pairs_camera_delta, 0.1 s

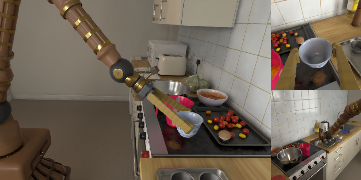R 203 116 702, 80 60 4, -21 33 -92, 108. Camera 1390, 4 -93 -36

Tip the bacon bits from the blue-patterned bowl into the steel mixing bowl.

position x=-2 y=+39 z=+16 rotation rx=+0.5 ry=+0.0 rz=+0.1 grip=-10
